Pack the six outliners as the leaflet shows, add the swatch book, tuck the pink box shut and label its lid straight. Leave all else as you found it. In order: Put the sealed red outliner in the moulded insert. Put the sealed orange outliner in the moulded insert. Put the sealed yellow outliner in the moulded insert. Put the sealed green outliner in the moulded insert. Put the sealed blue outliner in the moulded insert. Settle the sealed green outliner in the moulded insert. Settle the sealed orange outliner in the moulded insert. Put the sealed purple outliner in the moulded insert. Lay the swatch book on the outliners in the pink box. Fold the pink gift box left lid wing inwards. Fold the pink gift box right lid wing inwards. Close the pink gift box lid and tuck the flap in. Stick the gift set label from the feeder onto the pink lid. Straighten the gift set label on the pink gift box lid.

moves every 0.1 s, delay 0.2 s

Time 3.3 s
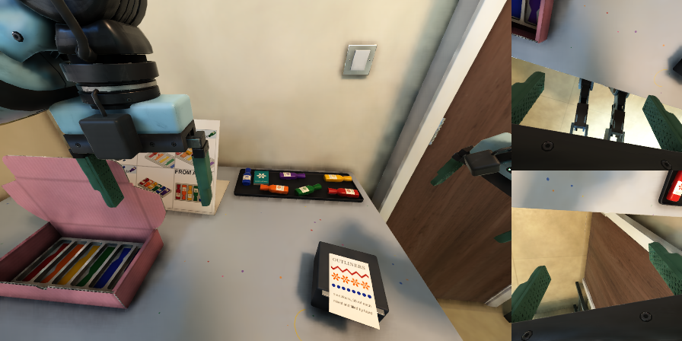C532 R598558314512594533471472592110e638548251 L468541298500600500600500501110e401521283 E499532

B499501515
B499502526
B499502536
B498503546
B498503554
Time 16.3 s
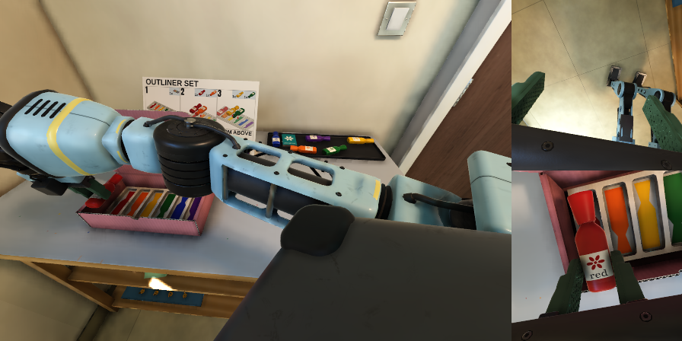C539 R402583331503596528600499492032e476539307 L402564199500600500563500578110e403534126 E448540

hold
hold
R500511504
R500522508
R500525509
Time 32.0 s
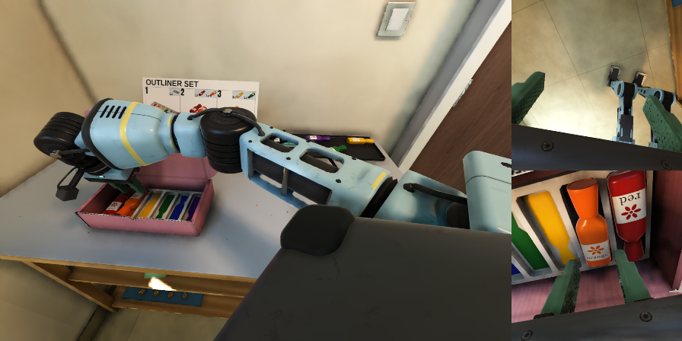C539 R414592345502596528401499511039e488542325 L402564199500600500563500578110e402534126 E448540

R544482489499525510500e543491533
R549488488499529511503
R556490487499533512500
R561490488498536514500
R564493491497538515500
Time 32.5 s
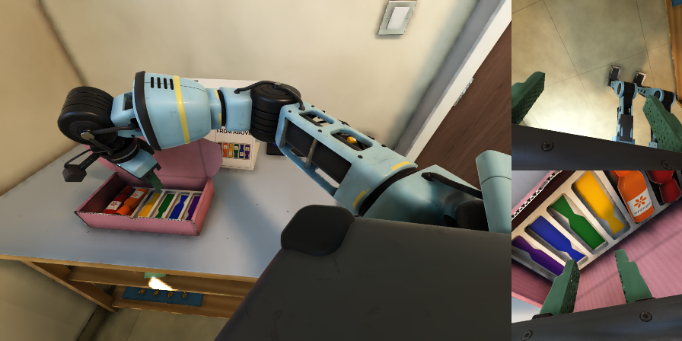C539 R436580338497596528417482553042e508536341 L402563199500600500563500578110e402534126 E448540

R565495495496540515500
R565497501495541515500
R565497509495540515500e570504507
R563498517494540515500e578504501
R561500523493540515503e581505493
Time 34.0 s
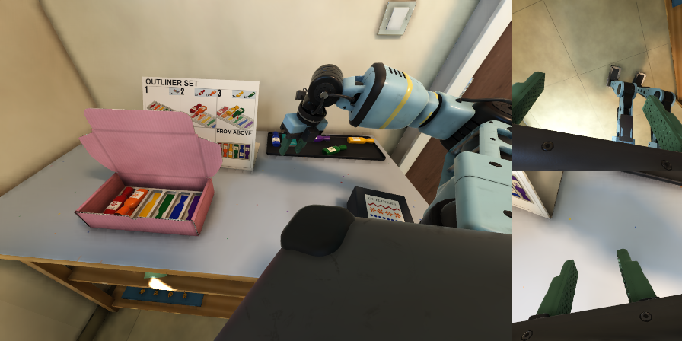C539 R529580373477595522593515533046e608541330 L402563199500600500563500578110e402534126 E448540

R551505539491538501500
R551505539492538500500
R552506538492539497500
R552505537493540495500
R552505537495540493500
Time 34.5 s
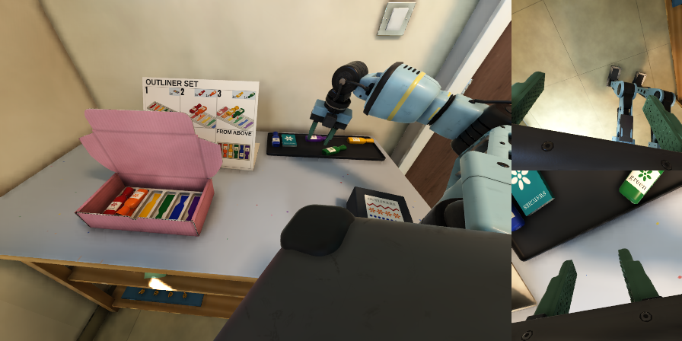C539 R557582395486597518590519462048e612541326 L402564199500600500563500578110e402534126 E448540

R552505536497540492500
R551505535499540491500
R548504533501538490500
R541504529502533491500
R536503526503528491500
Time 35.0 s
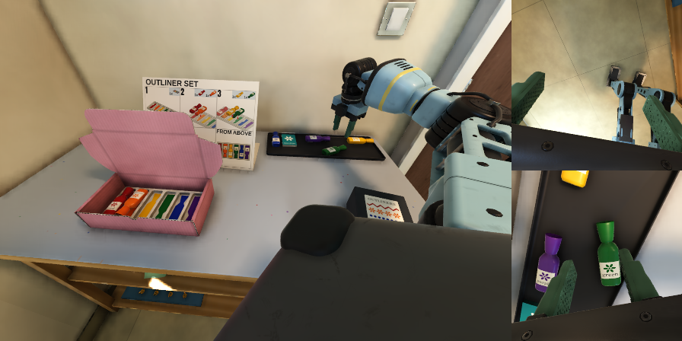C539 R586585414509599511540506409048e604541334 L402564199500600500563500578110e402534126 E448540

R531503523503524492500
R525502519503520493500
R518501513503515494500
R508500507
hold
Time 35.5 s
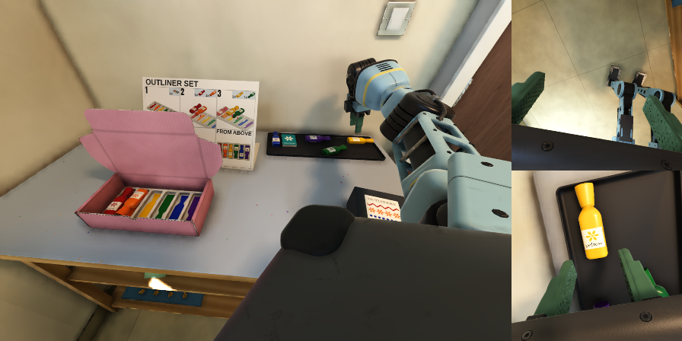C539 R604587425525597505494507400048e586542345 L402564199500600500563500578110e402534126 E448540

hold
hold
hold
hold
R499500500
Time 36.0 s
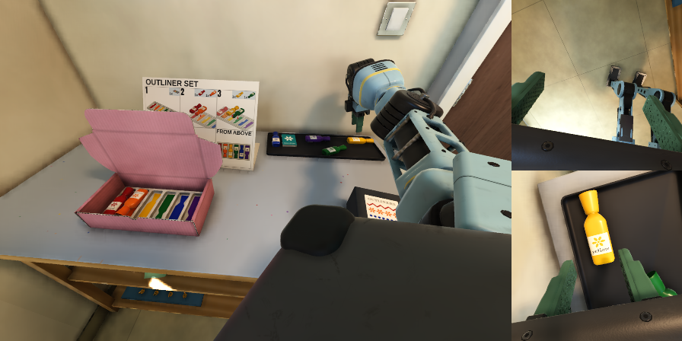C539 R605587427528596506491509401048e581542347 L402564199500600500563500578110e402534126 E448540

hold
hold
hold
R501514500500499500500
R502526500500497500500
R504530500500497500500
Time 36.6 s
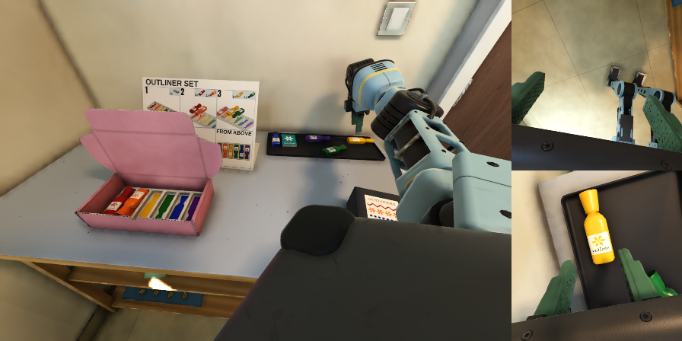C539 R605588427528596506491509401048e581542347 L402564199500600500563500578110e402534126 E448540

R504527500500498501500
R504521500
R504515500
R502508500
hold
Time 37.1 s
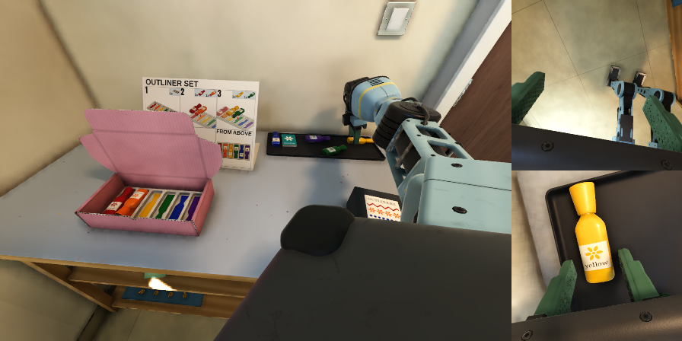C539 R607601427527596507495509401048e583547347 L402564199500600500563500578110e402534126 E448540

hold
R500500500500499500479
R500500500
hold
hold
hold
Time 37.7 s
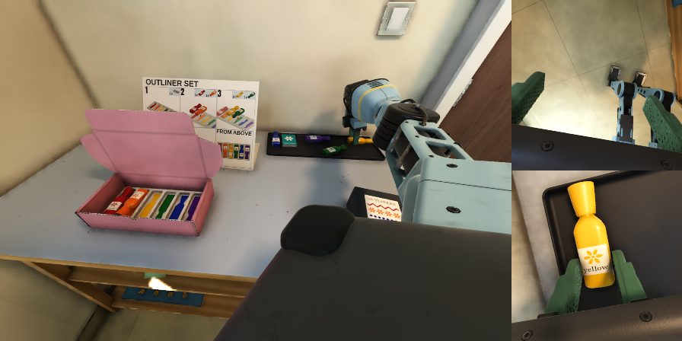C539 R607603427527596507496509400033e583548346 L402564199500600500563500578110e402534126 E448540

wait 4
R501500500
hold
hold
hold
R497487499
R494474498
R489473493501499502500
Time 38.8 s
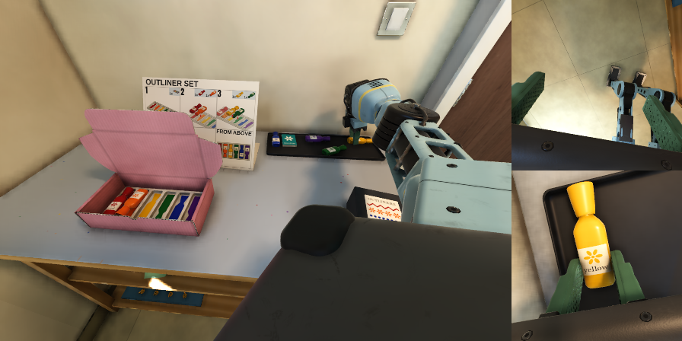C539 R607603427527596507496509400032e583548347 L402564199500600500563500578110e402534126 E448540

R482478487501498503500
R477481482501497504500
R470485477501495507500
R465489472501494508500
R460492468501494509500
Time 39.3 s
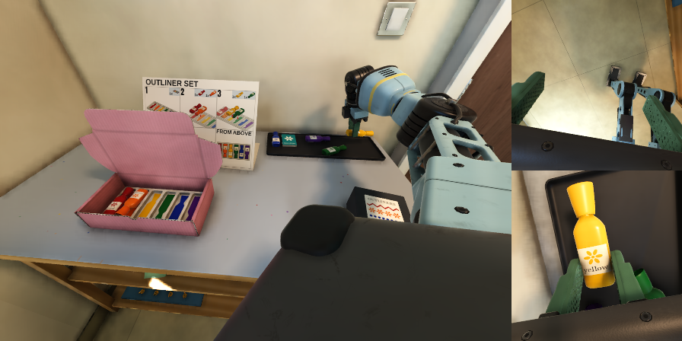C539 R600590422524597510498510401032e595543340 L402564199500600500563500578110e402534126 E448540

R455494464502493510500
R451495461502492511500e524495477
R450495460502491511500e518498482
R450495461503491510500e514500485
R451496461502491509500
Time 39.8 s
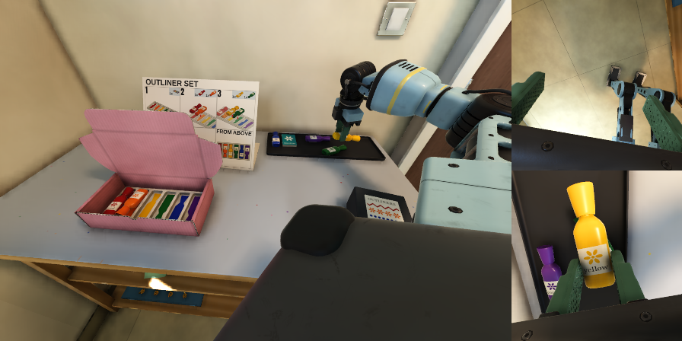C539 R577586404506598516509515402032e610538328 L402564199500600500563500578110e402534126 E448540

R450495461502492508500
R449495462502492507500
R449494462501492506500
R449494462500491505500
R449494462500491504500e487506515
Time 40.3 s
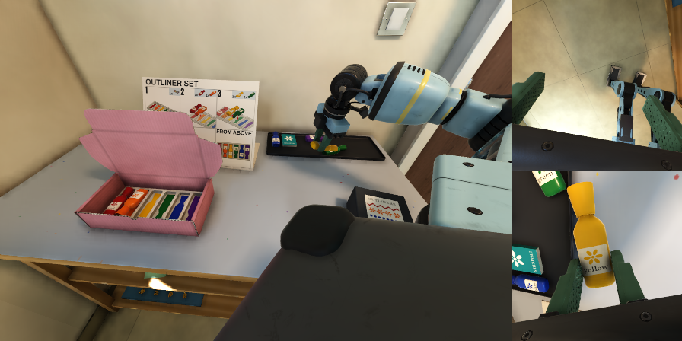C539 R551583383489597521522523405032e615537323 L402564199500600500563500578110e402534126 E448540

R449493463500492503500
R450492463500492502500
R450493463499492501500
R449493464499492501500
R449492464499492500500
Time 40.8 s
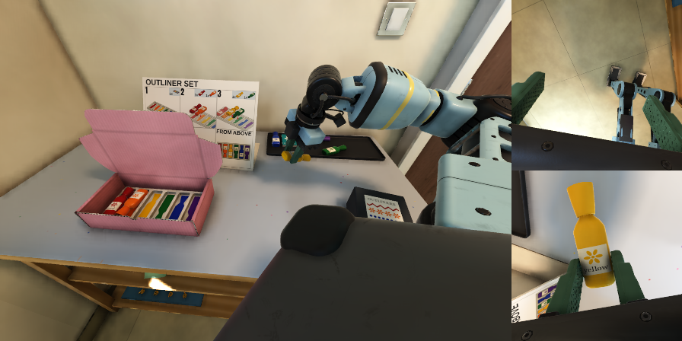C539 R523579363480596520535526410032e607539331 L402564199500600500563500578110e402534126 E448540

R448493465499491499500
R447493466500490498500e439506529
R446495468501489498500e433501523
R445496470501488497500
R444499474502486496500
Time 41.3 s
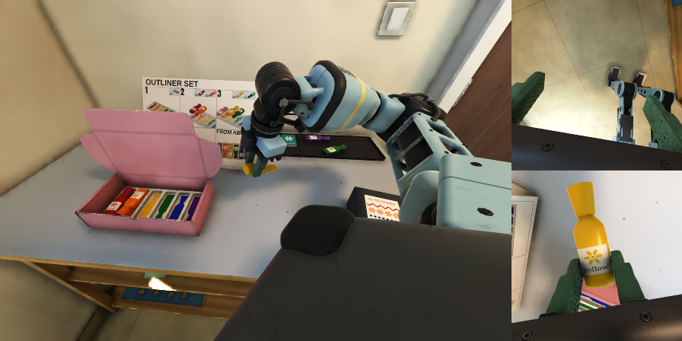C539 R495575344479597515549524416032e579543348 L402564199500600500563500578110e402534126 E448540

R443501477503484495500
R441503481505481494500
R440506486506479492500
R439510492507477490500e432494484
R439512497508475488500e435485478
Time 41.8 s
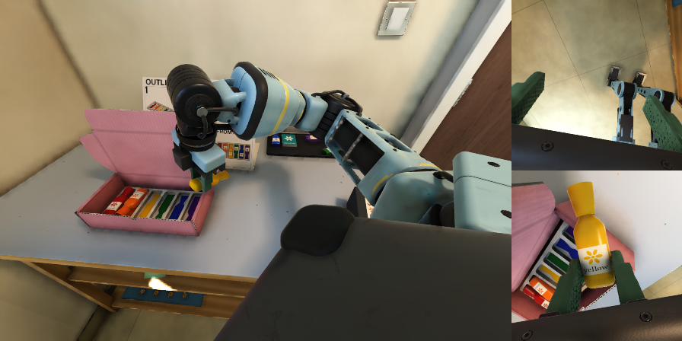C539 R464575331484598515573522435032e540544352 L402564199500600500563500578110e402534126 E448540

R441513500508475488500e439484473
R443513502507475488500e443488468
R453512503506479489500e451496468
R466508502504485492500e466497474
R481505502502491496500e482500485
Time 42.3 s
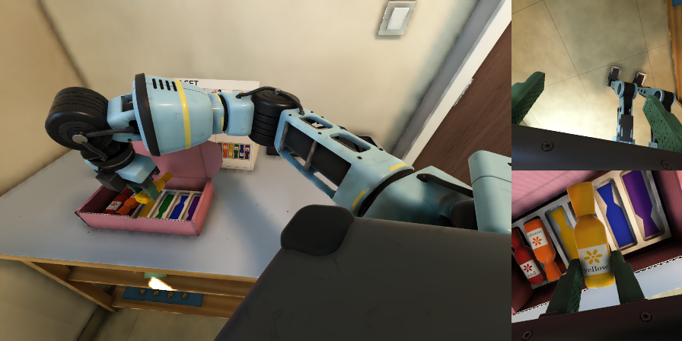C539 R432581329498597523597507476032e505538339 L402564199500600500563500578110e402534126 E448540

R493501502
hold
hold
R500502501
R500514503
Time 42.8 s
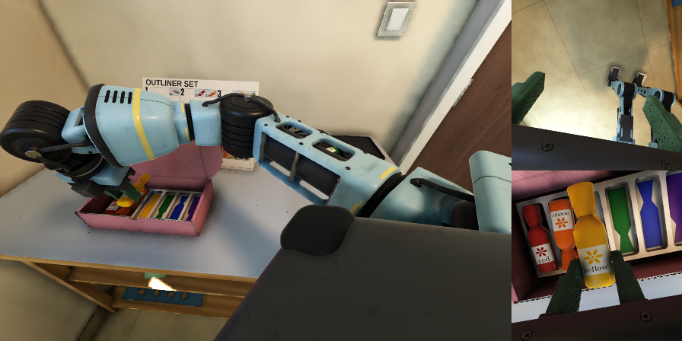C539 R422583329502596527600500491032e495538332 L402564199500600500563500578110e402534126 E448540

R500526505500499500500
R500529506
R500526504500499500500
R500521503
R501516502
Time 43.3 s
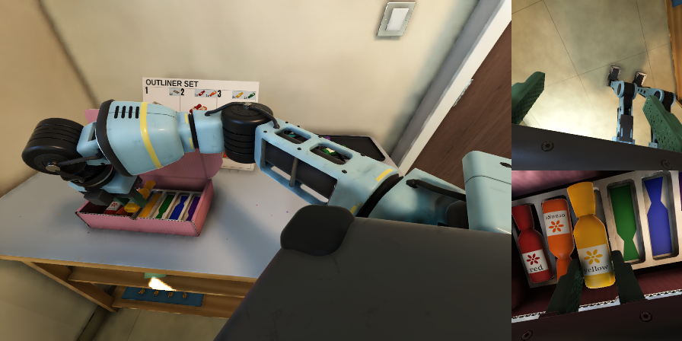C539 R422592331502596527600500492032e496543333 L402564199500600500563500578110e402534126 E448540

R500508500
hold
hold
R500500499500500500510
R500500499500500500507
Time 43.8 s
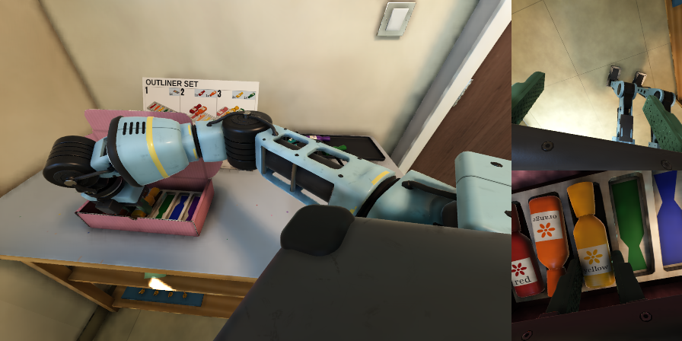C539 R422599332502596527600500492032e496546333 L402564199500600500563500578110e402534126 E448540

hold
hold
hold
hold
R500487499
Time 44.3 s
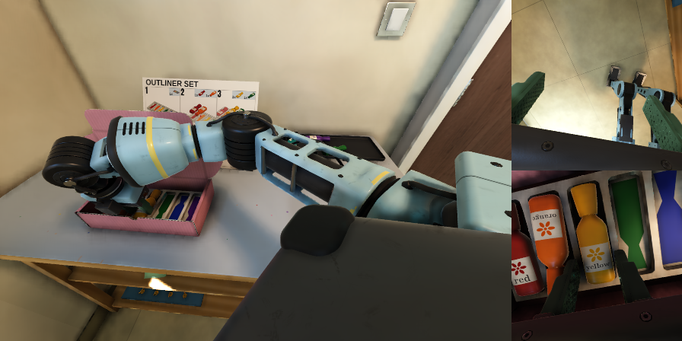C539 R422599332502596527600500492039e496546333 L402564199500600500563500578110e402534126 E448540

R502473497
R511464494
R524464493
R540468493e530476521
R553474493500500500503e540469524
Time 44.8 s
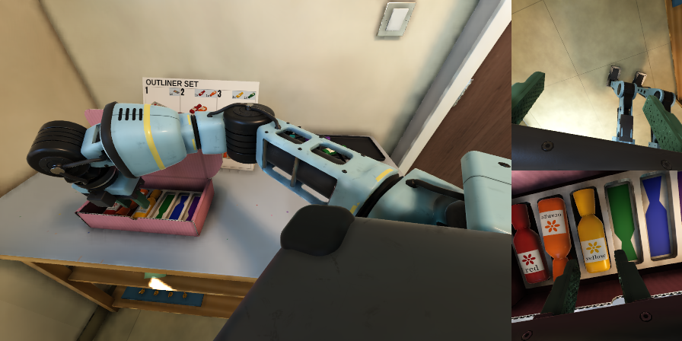C539 R424590330502596527600500492039e497542334 L402564199500600500563500578110e402534126 E448540

R560480493e547472523 Le500499501
R562484494e549477520
R563489499499502500500e552486518
R563489504498504501500e558494517
R563491509497505502500e563500514
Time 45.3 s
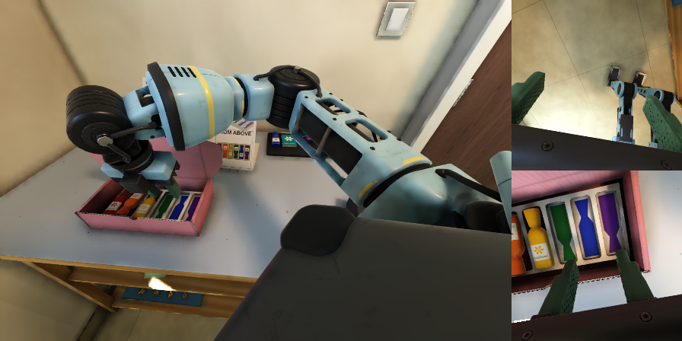C539 R451576326501596527600501493042e519528346 L402564199500600500563500578110e402534126 E448540

R562494513497506502503
R561496518497507503500
R560497523496508504500
R559499527496509505500
R557500529495510505500
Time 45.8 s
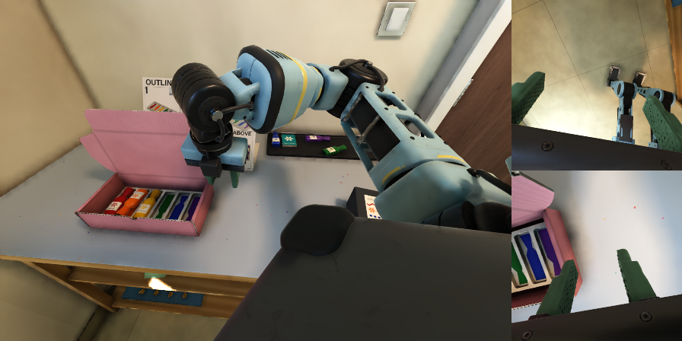C539 R485572331498597524598506484045e554529352 L402564199500600500563500578110e402534126 E448540

R555502531495511505500
R553503534494512505500
R552505537494513506500
R551506538493514506503e548517466
R549507540493515506500e536517470 Le499501501
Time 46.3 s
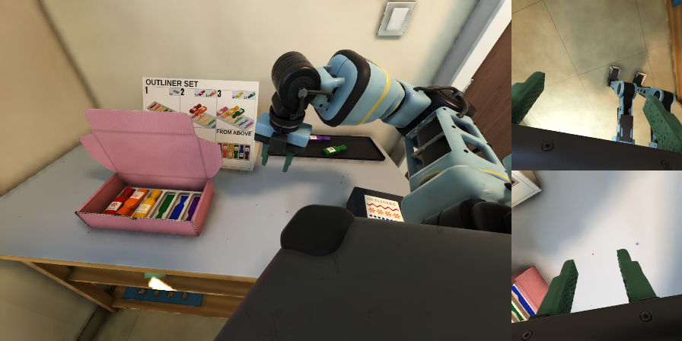C539 R515573347491598515592514464045e594539341 L402564199500600500563500578110e402534126 E448540

R547507542492515506500e526514475
R545508543492515506500e518509481
R544510543491516506500e511505488
R543511544491516506500e504503495
R543511545490516505500e498501502
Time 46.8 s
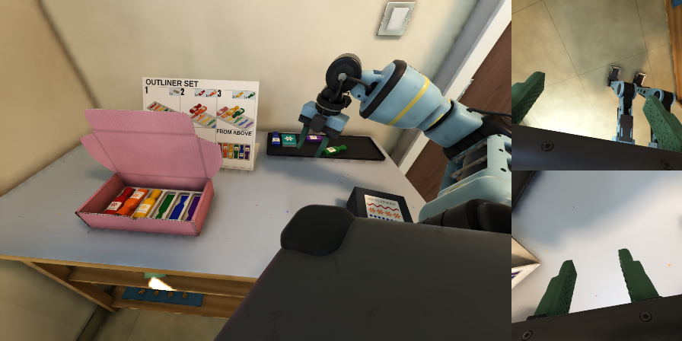C539 R542577369481598504577518439048e612547326 L402564199500600500563500578110e402534126 E448540

R541510544490516505500
R538510543490515504500
R533509538491513503500
R528508533492512502500
R525507529493511502500
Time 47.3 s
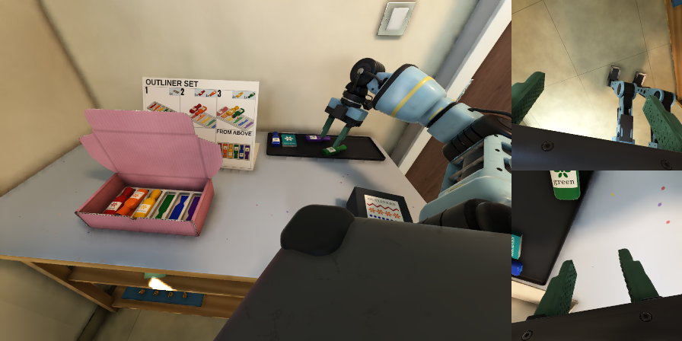C539 R565582392470595492554510416048e611546328 L402564199500600500563500578110e402534126 E448540

R521506525494508501500
R516505520495506501500
R508502512497504500500
hold
R499500501
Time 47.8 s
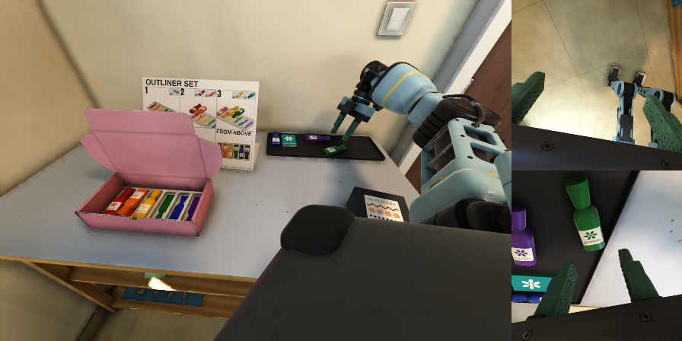C539 R579586407463592486538501407048e598542338 L402564199500600500563500578110e402534126 E448540

hold
R498501501
R495510499500501500500
R491520497500503500500
R491525496500503500500
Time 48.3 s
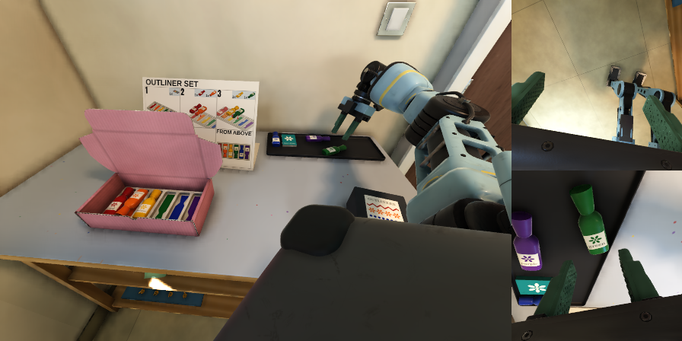C539 R579586408463592486536500407048e596542340 L402564199500600500563500578110e402534126 E448540

R492524496500502500500
R494520498
R497515499500501500500
R499508499
hold
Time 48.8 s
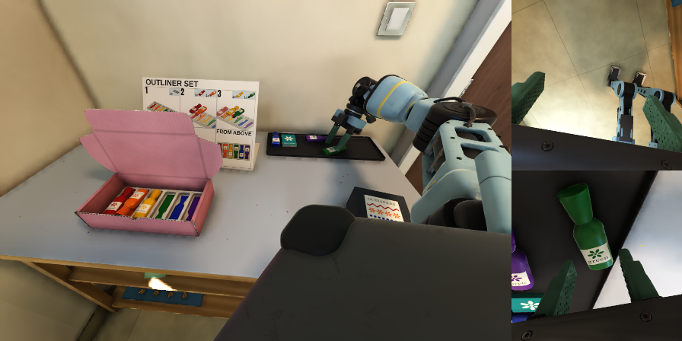C539 R575598407463592487533500406048e599544337 L402564199500600500563500578110e402534126 E448540

R500500500
R500500500500500500479
hold
hold
hold
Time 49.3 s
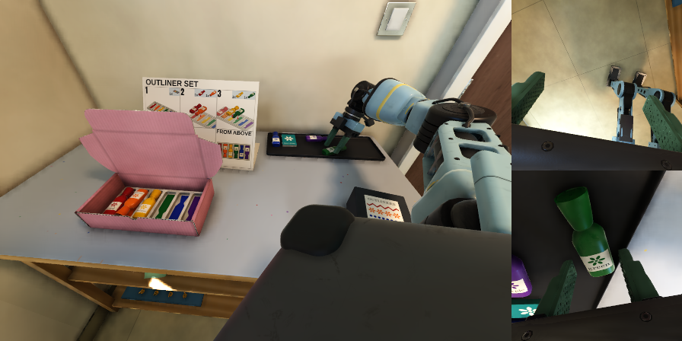C539 R575600406463592487532500405044e600544337 L402564199500600500563500578110e402534126 E448540

hold
hold
R502487501
R502474501501499500500
R493468494505491501500
R486473488507485501500
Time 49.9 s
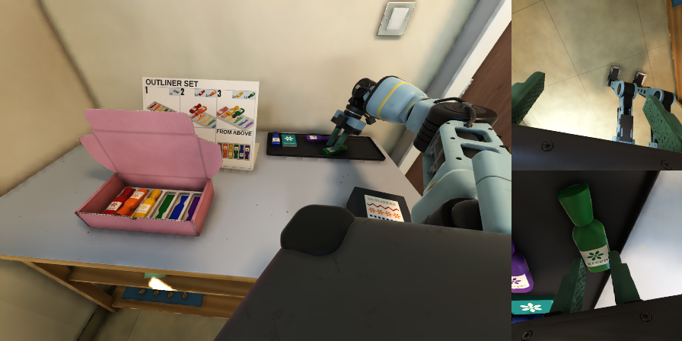C539 R575596406463592487532500405027e600544337 L402564199500600500563500578110e402534126 E448540

R491486492e508504494 Le499500500
R498497498501497500500
hold
hold
R501501500500500500512
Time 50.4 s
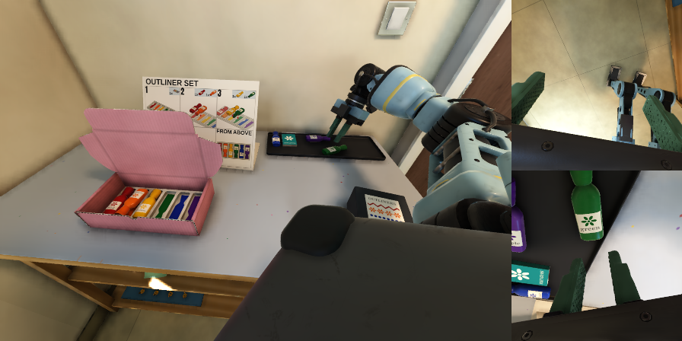C539 R572587403464593489545507411027e604544334 L402563199500600500563500578110e402534126 E448540

R504510504498502499500
R507519507496505499514
R506524508496505499500
R504524506497504499500
R501520503498502500500
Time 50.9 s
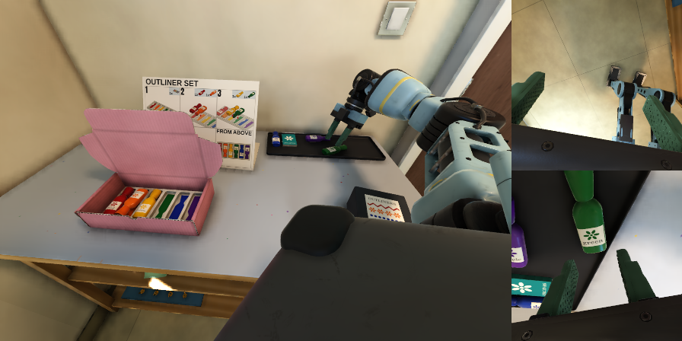C539 R574592405464592487541503409045e601543336 L402563199500600500563500578110e402534126 E448540

R500514501499501500493
R498507503
R497503505
R498501504
R499501502
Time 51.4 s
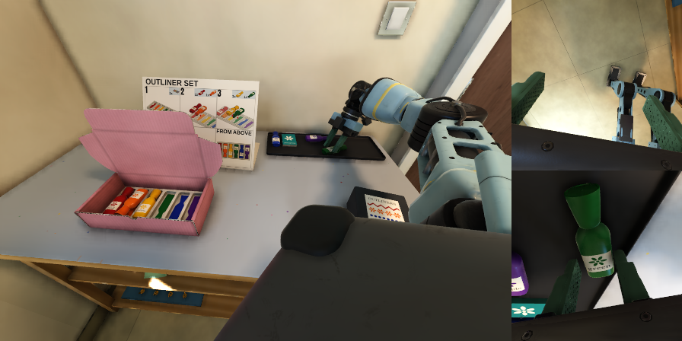C539 R574600407464592485539500408038e597544339 L402563199500600500563500578110e402534126 E448540

R500503501
R501505500
R500504500
R500502500
hold
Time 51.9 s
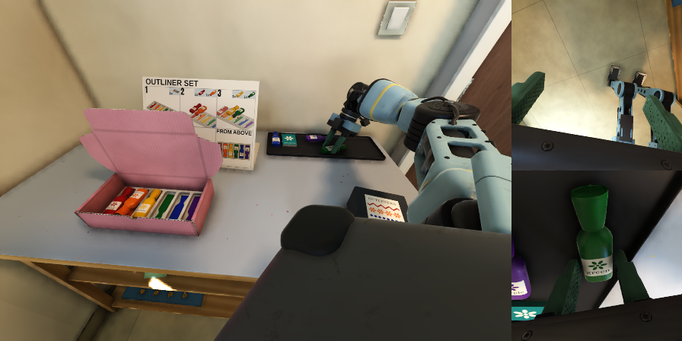C539 R574602408464592485539500408038e595544340 L402563199500600500563500578110e402534126 E448540

R500500500500500500489
hold
hold
hold
hold
